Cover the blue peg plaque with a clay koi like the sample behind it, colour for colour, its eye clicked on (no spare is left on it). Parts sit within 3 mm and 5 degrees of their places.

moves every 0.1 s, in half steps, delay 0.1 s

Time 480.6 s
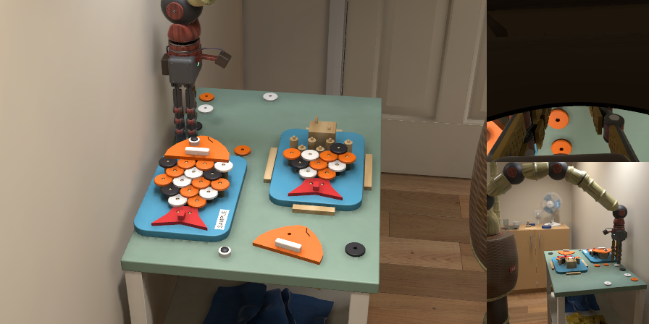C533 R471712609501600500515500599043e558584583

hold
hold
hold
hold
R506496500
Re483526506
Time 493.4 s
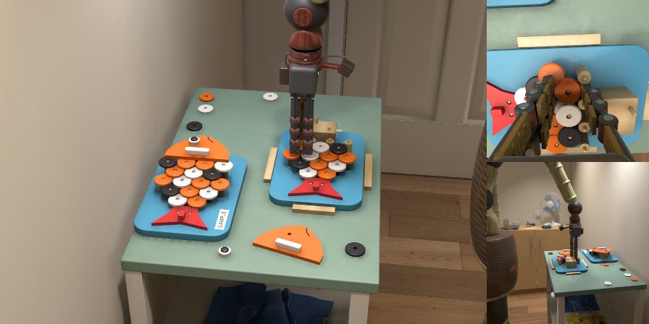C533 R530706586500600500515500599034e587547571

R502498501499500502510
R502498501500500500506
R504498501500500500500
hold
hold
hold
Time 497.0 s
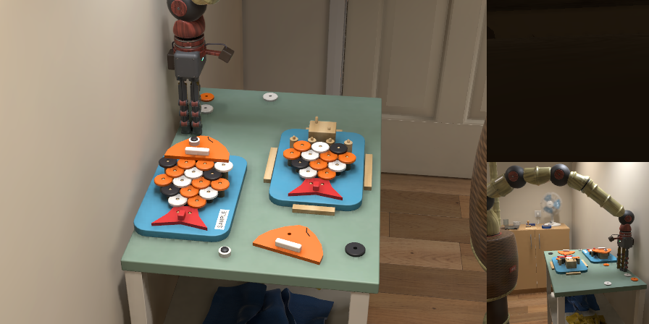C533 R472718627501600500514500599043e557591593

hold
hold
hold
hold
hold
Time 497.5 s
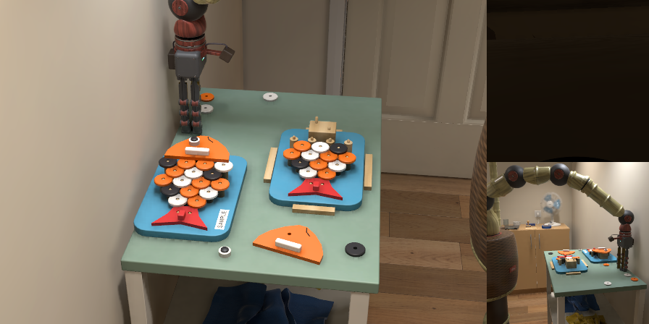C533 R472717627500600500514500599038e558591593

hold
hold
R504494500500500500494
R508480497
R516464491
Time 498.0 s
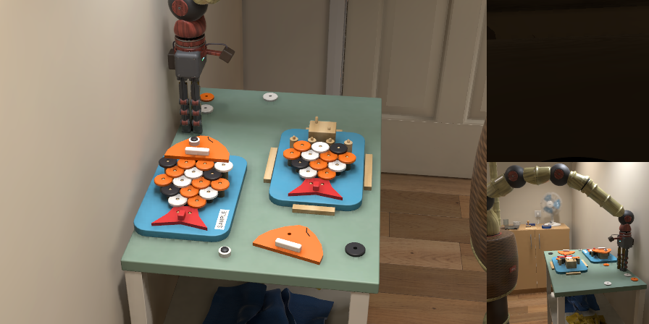C533 R472717627500600500514500599034e558591593

R538450476
R561446462
R581446449
R592452442
R596460439
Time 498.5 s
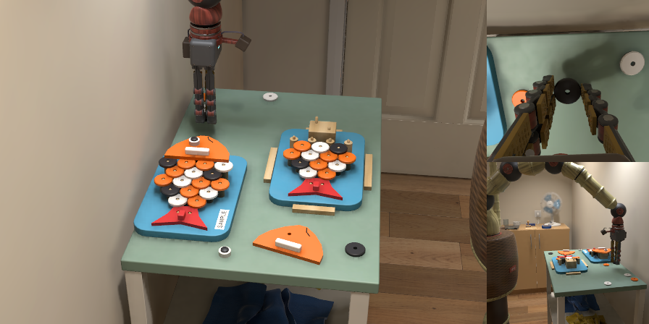C533 R483707620499600500514500599034e565573589

R596464437
R598468438
R601474437
R598480438
R591486440
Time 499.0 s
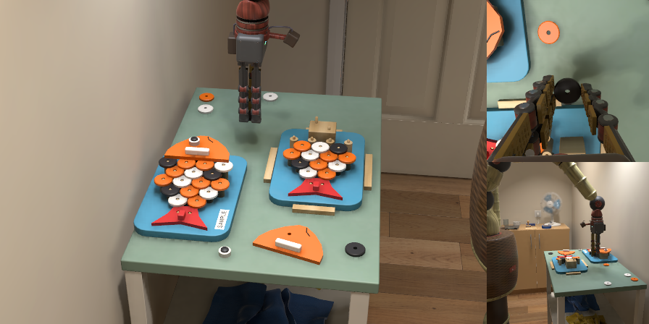C533 R507699605499600500515500599034e580553580

R578494450
R566504460
R545512475
R528518485
R511512494
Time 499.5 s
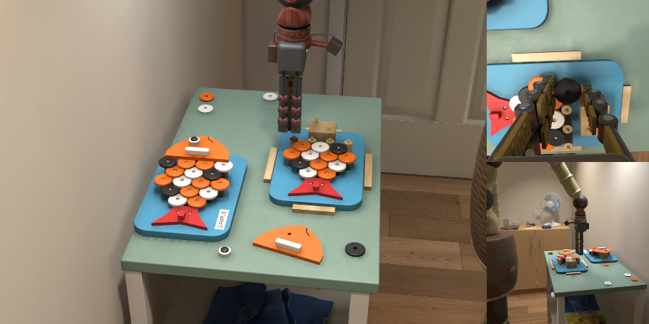C533 R525698593500600500514500599034e589545574

hold
hold
hold
R504502501
R502510501
R502514501
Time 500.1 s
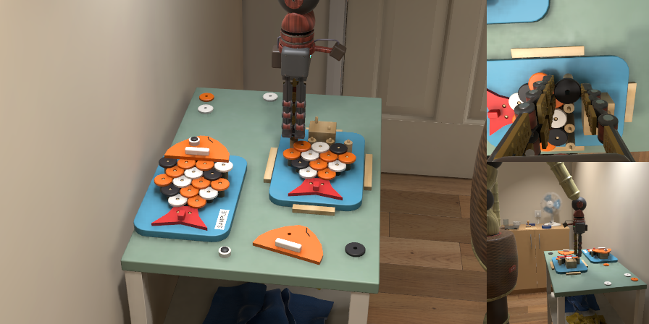C533 R526700593500600500514500599034e589546574

R503512499
R504510500
R504508500
hold
hold
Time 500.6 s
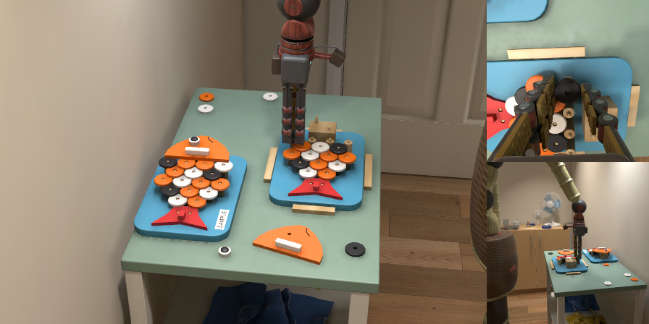C533 R526704593500600500514500599034e587548574

hold
R502498501502500501510
R502498501502500501506
R503498499500500500500
hold
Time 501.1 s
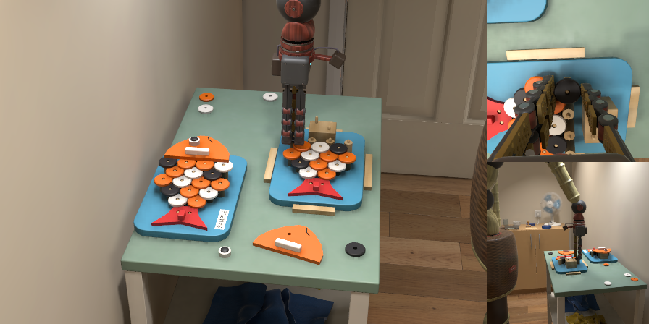C533 R526704593500600500514500599034e586548574

hold
hold
hold
hold
R502494501
R504480501
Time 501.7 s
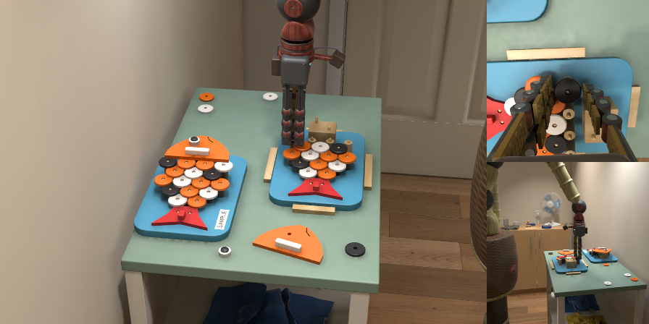C533 R526704593500600500514500599040e586548574

R501466509500500500503
R497462535
R493470566
R489484592
R486496604
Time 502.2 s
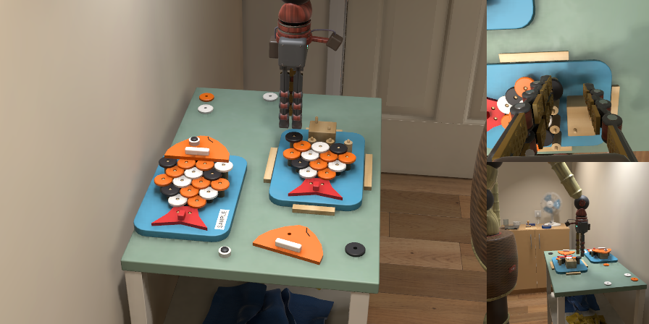C533 R524697601500600500514500599041e589545577

R487506607
R487508607
R487512607
R487516607
R485520606
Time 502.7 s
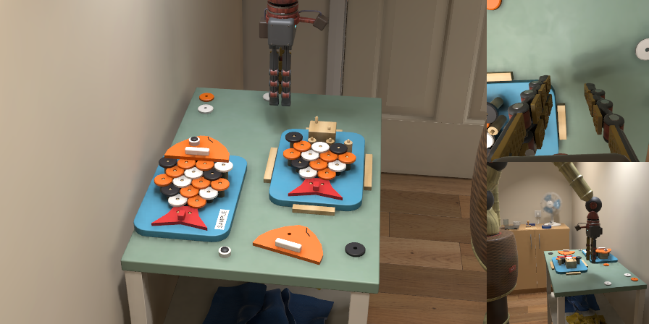C533 R520700628500600499514501599043e586552591

R486524604
R486526598
R488528590
R492530572
R495530556
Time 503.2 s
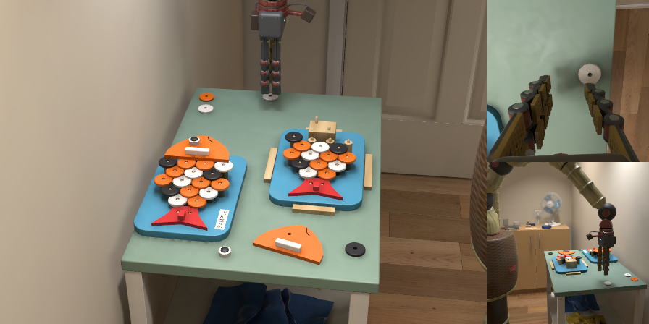C533 R516707653501600499514501599043e582565606

R497526533
R499520519
R500510506
R502502501
R503498499
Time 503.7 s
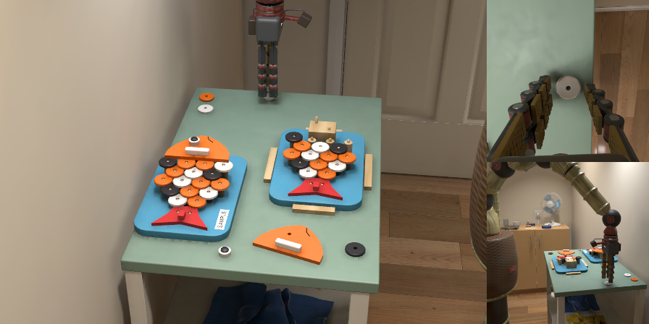C533 R515713660500600499514500599043e580572611

hold
hold
R506508500
R508518501
R506522500
R504516501
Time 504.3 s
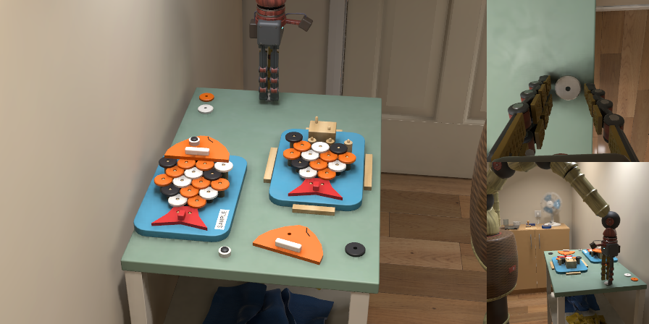C533 R516715660500600500514500599043e580573612

R503508499
hold
R503498499
R504498500500500500486
hold
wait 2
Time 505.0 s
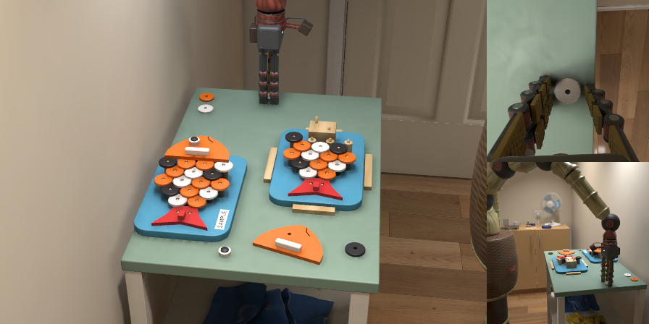C533 R516717660500600500514500599043e579575612

hold
hold
hold
hold
R503496499
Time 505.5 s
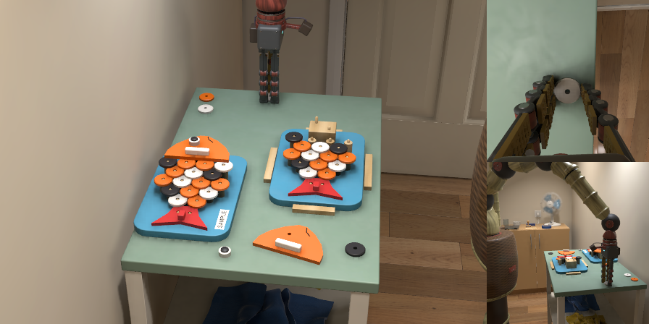C533 R516717660500600500514500599034e579575612

R503480497
R507462492
R518444473
R529440449
R541440426500500500500
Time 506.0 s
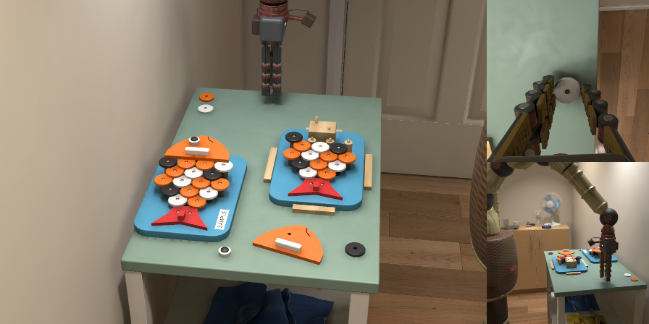C533 R518710656500600500514500599034e581569610

R545446415
R551456406
R551464404
R554470403
R555474401
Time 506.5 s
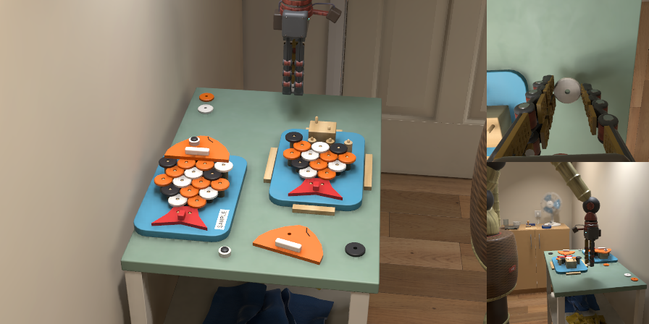C533 R529699634499600501514499599034e590551596

R555478401
R554482399
R554486399
R556492399
R554498403
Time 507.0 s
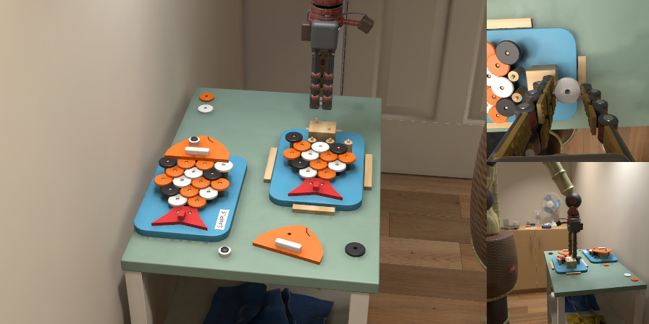C533 R543694609500600501514499599034e600540582

R549504410
R541514426
R532520442
R521524463
R513522479
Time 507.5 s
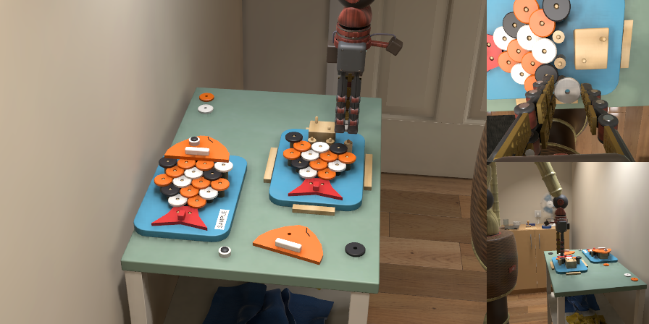C533 R553697590500600501514499599034e604536572

R507512492
R505504498
hold
R502498501
hold
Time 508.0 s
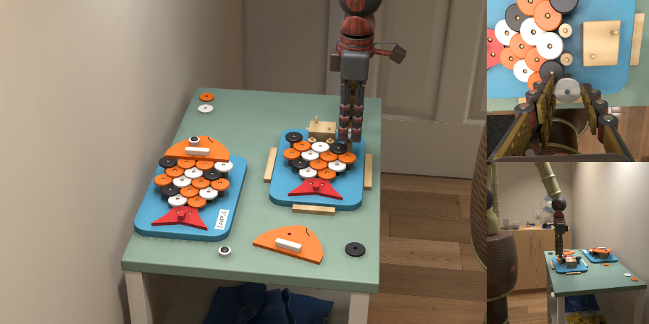C533 R554700588500600500514500599034e603538571

hold
R503504499
R503510499
R504514500
R504512501
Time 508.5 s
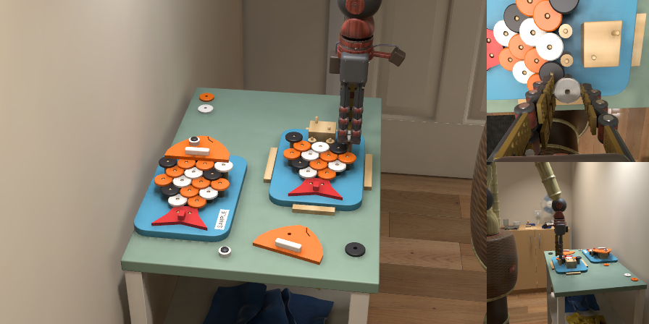C533 R553701588500600500514500599034e602538572

R504510501
R503506499
R503504499
hold
R502498501
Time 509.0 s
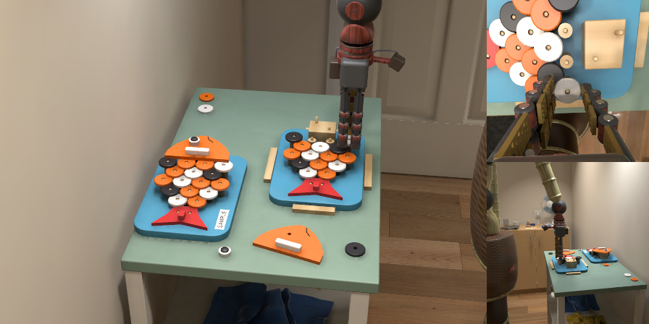C533 R554704588500600500514500599034e600540572

hold
hold
R503498499500500500510
R503498499500500500506
hold
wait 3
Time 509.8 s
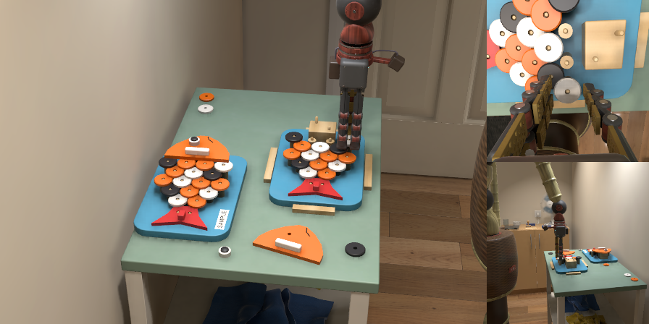C533 R553704588500600500514500599040e600540572

R502488501
R502472501
R490456513499500502503
R469452533
R445460556500500500500
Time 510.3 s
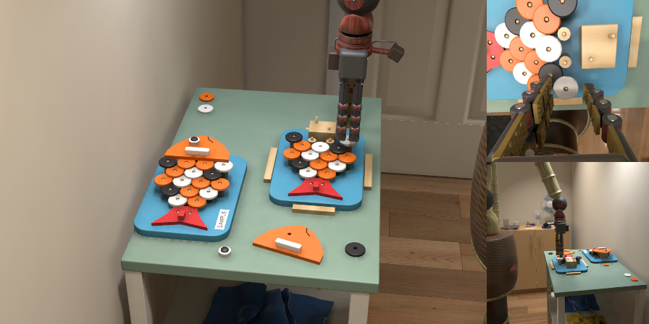C533 R552698590500600500514500599040e603538572

R429476569
R422488576
R421496578
R423500579
R423504579
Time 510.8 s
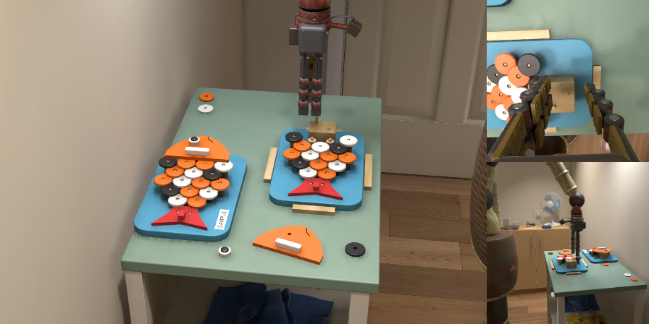C533 R533694608501600499514501599043e597541579

R421508578
R421512578
R422514576
R422514576
R422516576
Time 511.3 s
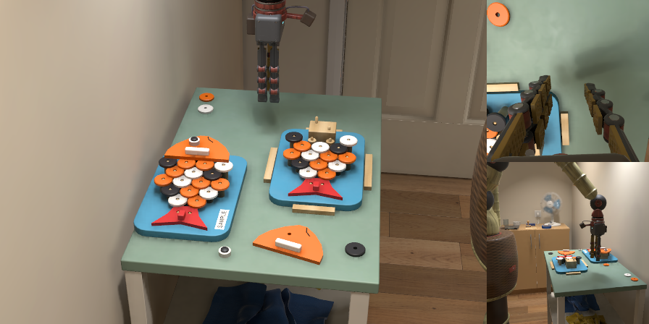C533 R512697627501600499514501599043e584554590

R422518576
R424522575
R424524575
R427526574
R429528569
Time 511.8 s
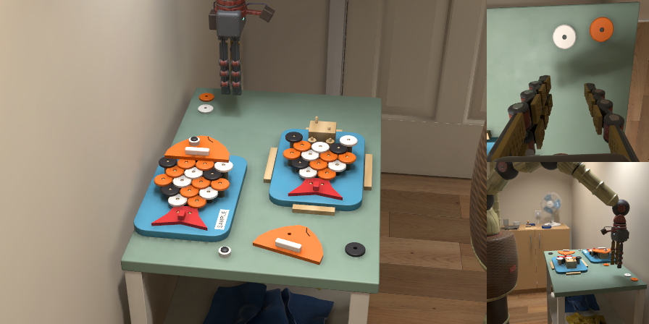C533 R492703647501600499514501599043e572572601

R439530560
R451530547
R467526534
R481522520
R494514510
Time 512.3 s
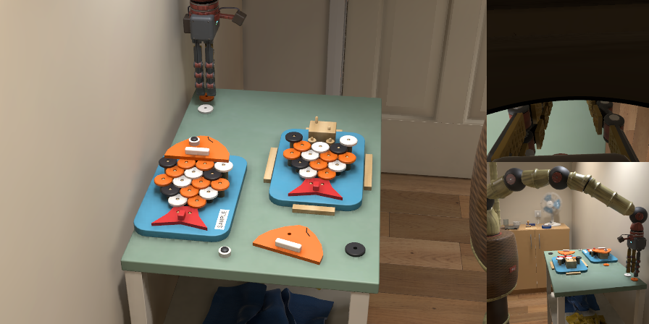C533 R478711659501600499514501599043e563596609

hold
hold
hold
R504508500
R506516502
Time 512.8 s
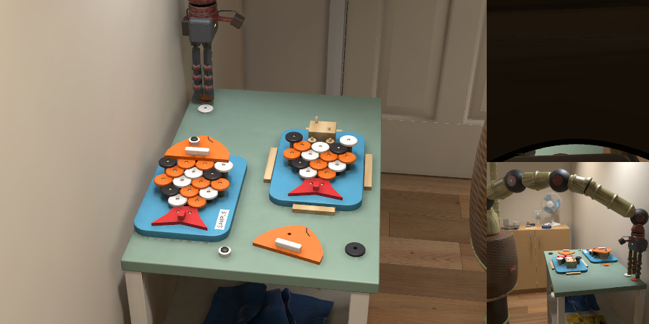C533 R478713660500600500514500599043e562599610

R506522502
R504514501
R503506499
R504500500
hold
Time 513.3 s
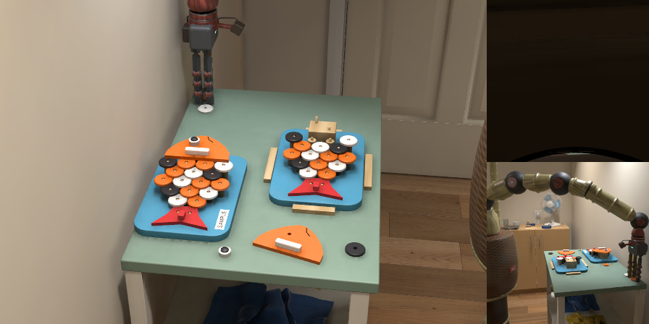C533 R478717661500600500514500599043e562602610

R505498498500500500486
hold
hold
R504496500
hold
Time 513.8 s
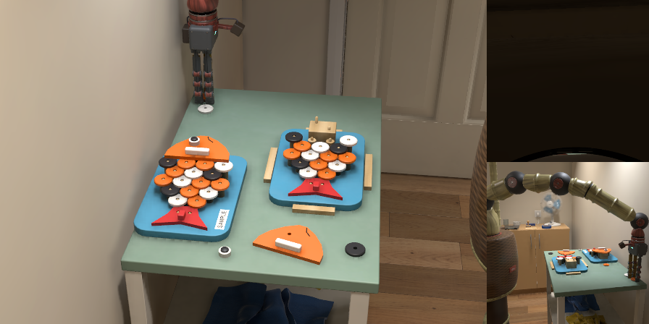C533 R478717661500600500514500599035e562602610

hold
hold
hold
R505494498
R509482495
R513468488
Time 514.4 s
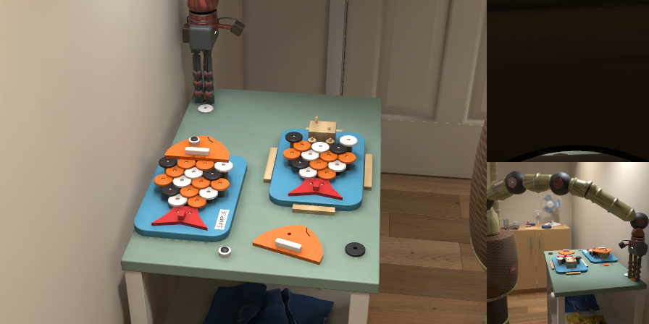C533 R478717661500600500514500599034e562602610

R527456470502500501500
R542456448504500500500
R558458431
R566462423503500497500
R567466419503500497500
